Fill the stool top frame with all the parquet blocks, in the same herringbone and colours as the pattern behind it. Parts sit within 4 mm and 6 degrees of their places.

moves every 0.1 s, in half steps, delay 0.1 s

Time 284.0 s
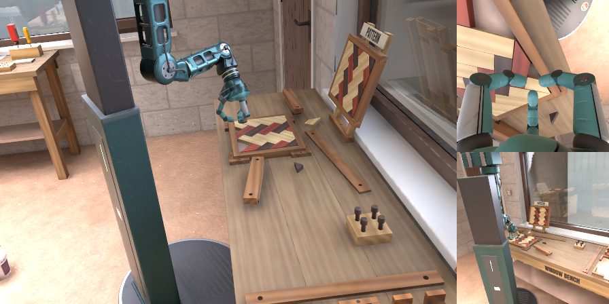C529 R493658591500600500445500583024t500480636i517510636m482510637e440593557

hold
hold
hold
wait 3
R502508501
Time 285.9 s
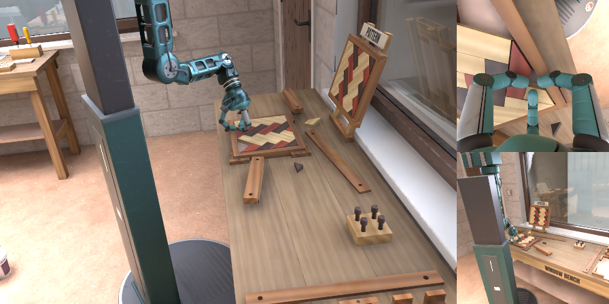C529 R494666592501600500443500582016t500484635i514508636m486508635e441593559

Rt500503501i496498500m503498501
Rt500503501i496498500m503498501
Rt500503501i496498500m503498501
Rt500503501i496498500m503498501
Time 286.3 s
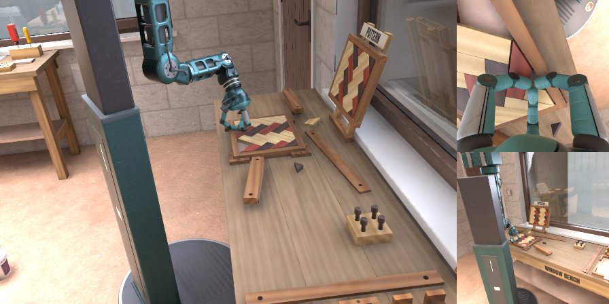C529 R494666592501600500443500583007t500488635i510506636m490506635e441593559

Rt500503501i496498500m503498501
Rt500503502i496497500m503498502
Rt500503502i496498500
Rt500503501m503498501
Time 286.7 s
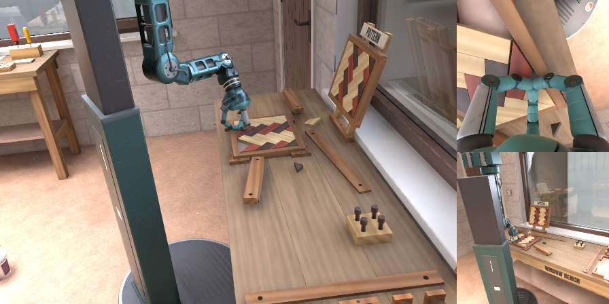C529 R494666592500600500443500583000t500492636i507504638m493504636e441593559

R498500499t500501499i496498497m502499499
R498490499t500501499i495497497m502499499
R498474501i495497496m503498498
R498454501t500502499
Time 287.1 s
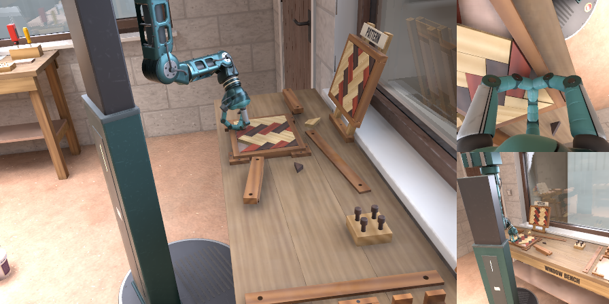C529 R494665592500600500443500582000t500492637i507504638m493504637e441593559

R498454499
R495472497
hold
R500504500
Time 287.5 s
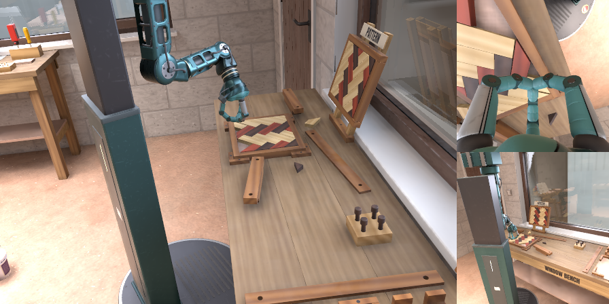C529 R493657592500600500443500582000t500492637i507504638m493504637e440593557

R501508502
hold
hold
hold
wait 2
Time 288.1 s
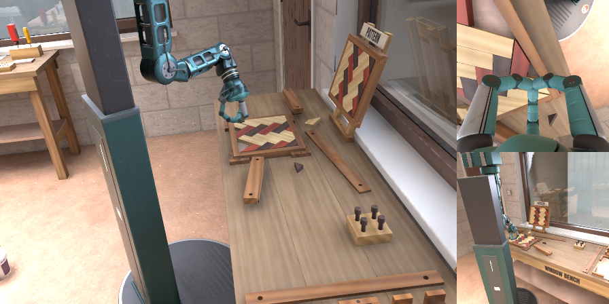C529 R493658592500600500443500582000t500492637i507504638m493504637e440593557

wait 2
R504500499t500503498
R505500496
R506502498t500499499i499499497m500500499
R502506499t500492500i506503498m494504499
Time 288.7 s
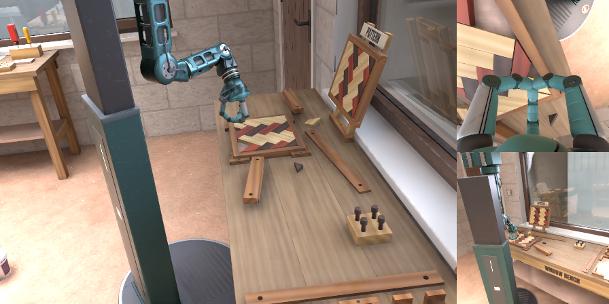C529 R494658592500600500443500582000t500492637i507504638m493504636e440593558

Rt500488501i510506498m490506500
Rt500490501i510506500
Rt500494500m494504501
Rt500498499
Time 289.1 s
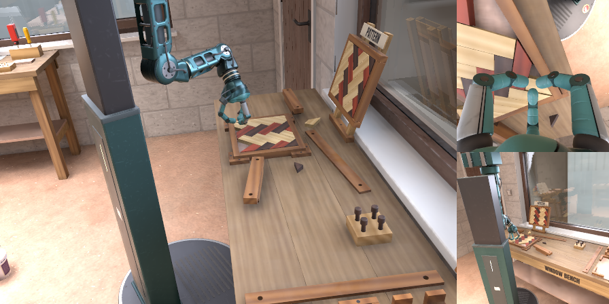C529 R494659592500600500443500582018t500482637i514508636m485509636e440593558

hold
hold
hold
R500510500
R500518500
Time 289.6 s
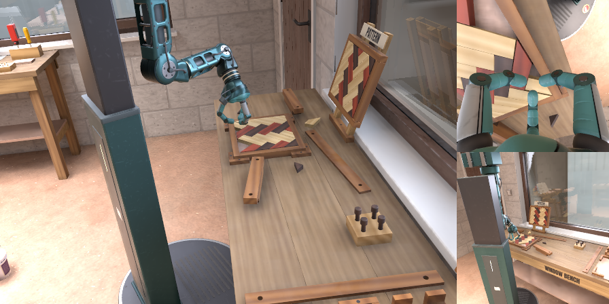C529 R494659592500600500443500582024t500480636i518510637m482510637e440593558

R501526502
R501530502
R500528500
R500522500
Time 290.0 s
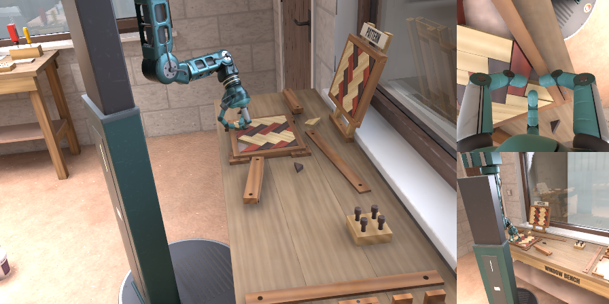C529 R494665592500600500443500582024t500480636i518510637m482510637e441593558

R500514500
hold
R498508499t500504502i495497500m503498502
hold
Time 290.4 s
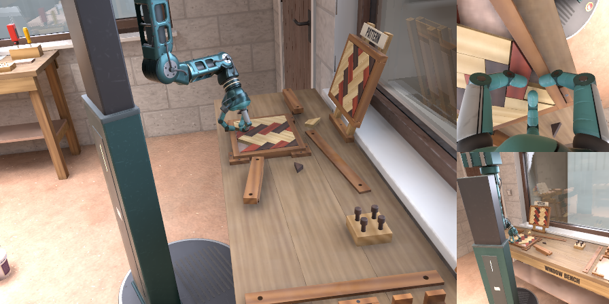C529 R494666592501600500444500583023t500480635i518510637m483510635e441593559

hold
Rt500503501i495497500m503498501
Rt500503501i495497500m503498501
R498508499
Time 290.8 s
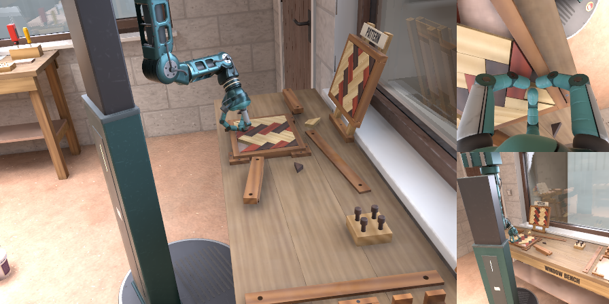C529 R494666592501600500444500583011t500486635i511507637m488507635e441593559

Rt500503502i495497500m503498502
R498508499t500502502i495497500
Rt500502502m502499502
Rt500503502m503498502
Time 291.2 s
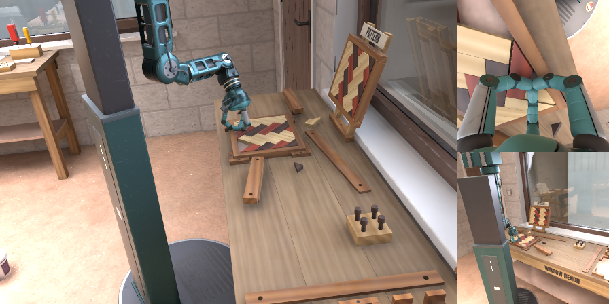C529 R494666592501600500444500583001t500491635i506504638m492505635e441593559

hold
Rt500503501m503498501
R498504499t500502501i498499498m502499501
R497494497t500501499i495497496m502499499
R495476497t500501499
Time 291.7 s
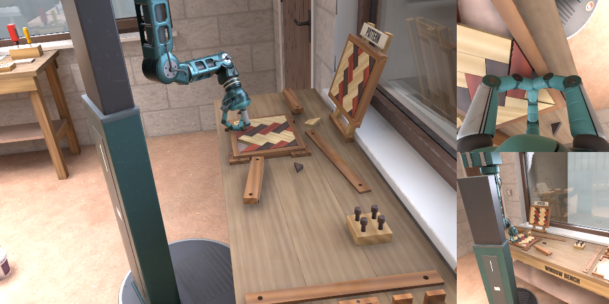C529 R494666592501600500444500583000t500492636i507504638m493504636e441593559

R498454499
R496452501t500502499
R496470499
R496490501
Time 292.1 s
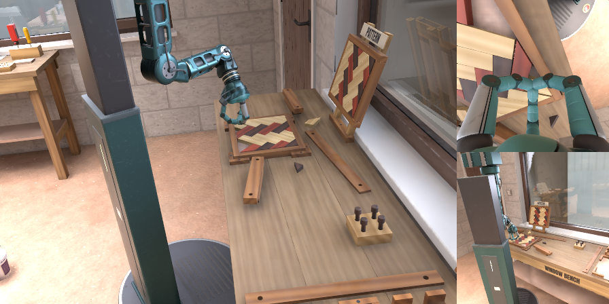C529 R494659592500600500443500582000t500492636i506504638m493504636e440593557

R498504501
R501508502
hold
hold
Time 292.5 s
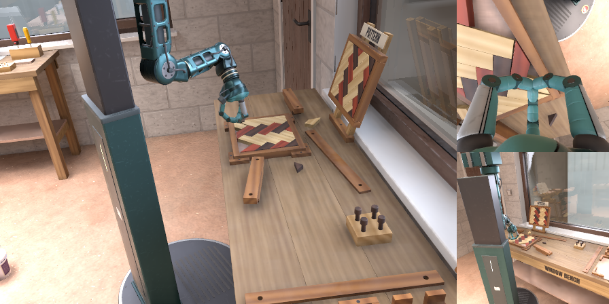C529 R493658592500600500443500582000t500492636i506504638m493504636e440592557

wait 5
Rt500499500i498499498m500500499
R502502499t500489503i508505502m491505503
R506502498501500498500t500478505i519511503m480512505
R508502500501500496500t500475505i524514504m478513506
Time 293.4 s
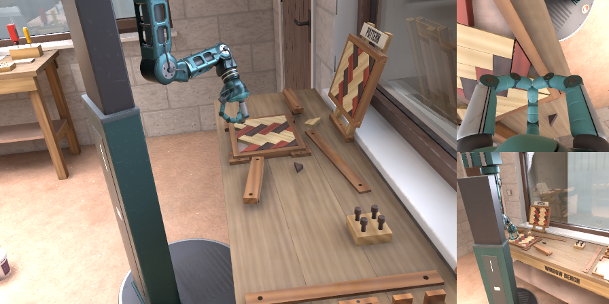C529 R493658592500600500443500582009t500486638i510506639m489507637e440593557

R509502502501500496500m483510503
R511504501501500496500i510506501
R513504501501500496500t500497500m497502500
R513504501500500494500
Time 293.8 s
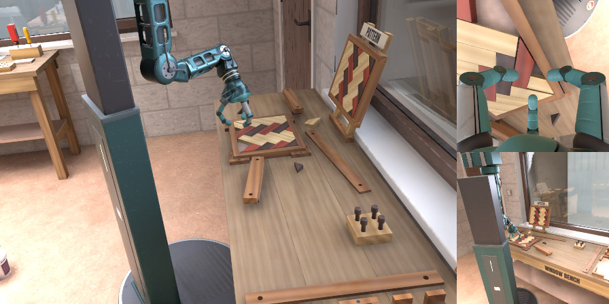C529 R495659592503600500444501582055t500464642i531518642m469518642e440593557

R515504502500500494500
R515506500500500494500
R515506500500500494500
R513504501500500494500
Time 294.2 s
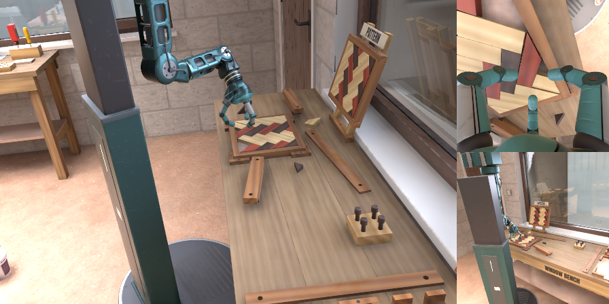C529 R499660592508600501443504582056t500464642i531518642m469518642e440593558

R513504501500500494500
R511504501
R511504501499500496500
R509502502
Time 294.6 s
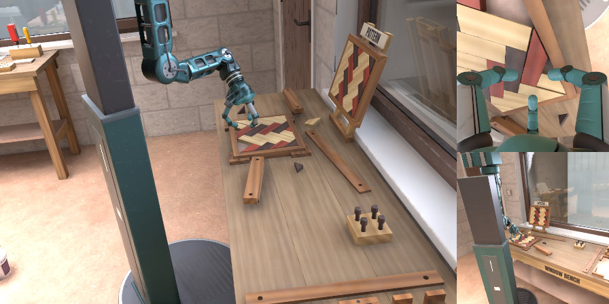C529 R501661592511599501444505582056t500464642i531518642m469518642e441593558

R506502500501500498500
R504500499501500498500
R502500499
hold
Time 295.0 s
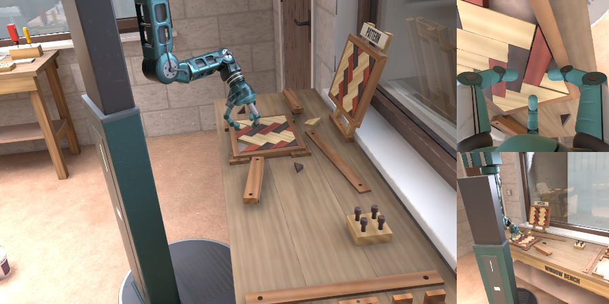C529 R503661592513599501444506582056t500464642i531518642m469518642e441593559

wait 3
R500506500
R498510501
R498512501
R500512500
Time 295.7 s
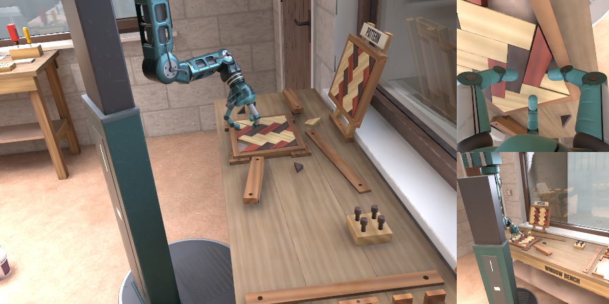C529 R502662593513599501444506582056t500464642i531518642m469518642e441593559

R500508500
R500504500
R502502501
R504502501
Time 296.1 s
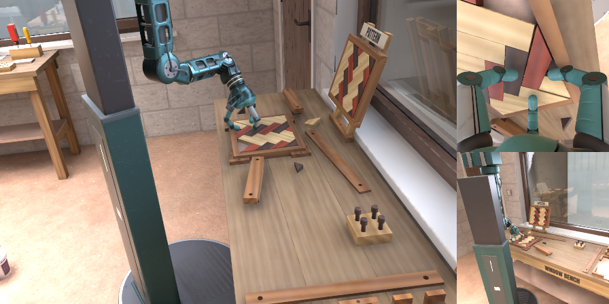C529 R502664593513599501444506582056t500464642i531518642m469518642e441593559

R506500500
R506500500
R506500500
R504500501
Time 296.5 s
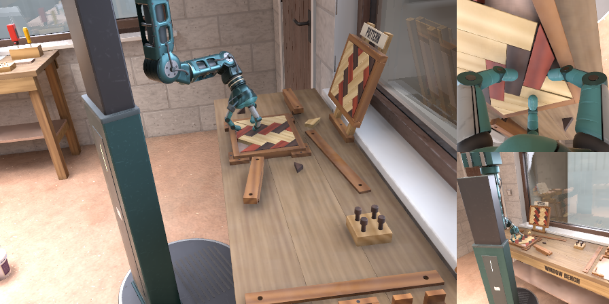C529 R503664593513599501444506582056t500464642i531518642m469518642e442593560

hold
R500498500
R498492501
R496486499
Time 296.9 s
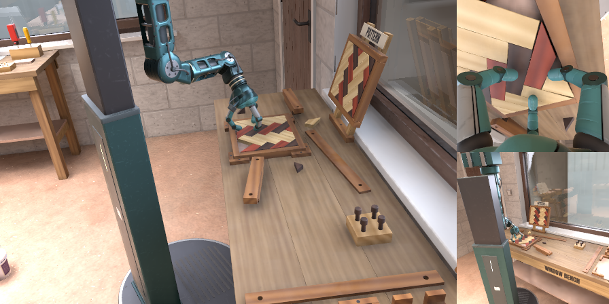C529 R504664593513599501444506582056t500464642i531518642m469518642e442593560

R496484499
R498488499
R500492500
hold
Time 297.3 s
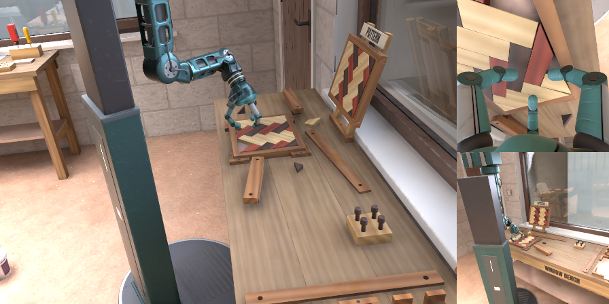C529 R503661593513599501444506582056t500464642i531518642m469518642e441593559

hold
hold
R502488501
R509474502500496500500
R526464503498488501500
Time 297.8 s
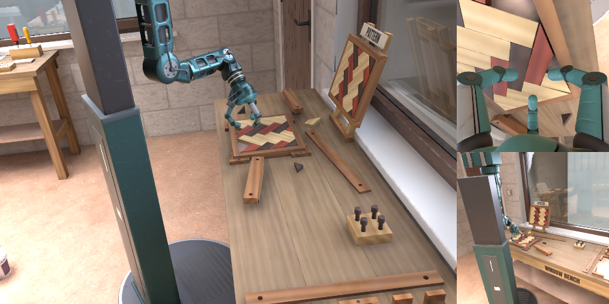C529 R503660593513599501444506582056t500464642i531518642m469518642e441593559

R545460506497478503500t500502497i498499496m502499496
R572462511495468505500t500506495i496498495m504498495
R591468512495458505500i496498495m504498495
R603478513495454505500t500501500i498499500m502499500
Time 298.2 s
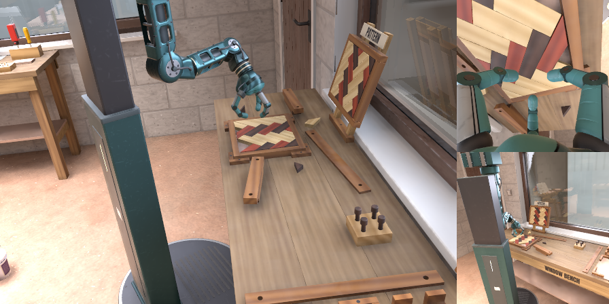C529 R512652594511599501432506573051t500466639i529517639m471517639e445593563

R605488512495452505500t500504499i493496498m507496498
R605498512495450505500t500500499i499499500m501499500
R603506513495450505500t500503498i494497496m506497496
R603516513497452505500t500499500i502501500m498501500
